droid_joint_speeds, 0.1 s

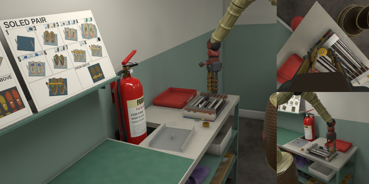R joints 44 15 35 92 1 37 108, 430 -376 88, 1 0 -100, -47 88 -1, 43. Torso joints 210. Base. Camera 462 1263 645, 25 -91 -32, -97 -23 -9

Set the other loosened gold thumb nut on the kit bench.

[0.02, 0.00, 0.01, 0.00, 0.07, -0.03, 2.17, 0.82, 0.000, 0.000, 0.000, 0.00]
